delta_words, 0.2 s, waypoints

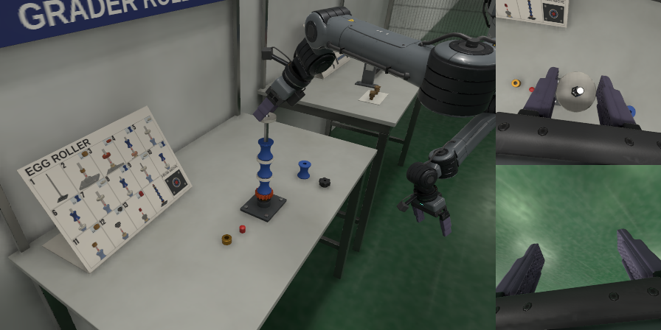R 625 810 881, 40 91 -7, -38 24 89, 94. L 47 387 857, -50 80 33, 54 0 84, 50. Base. Camera 1450, 0 55 84, 100 0 0

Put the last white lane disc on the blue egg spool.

R right 0 L down 24 tipaway 0 close 10
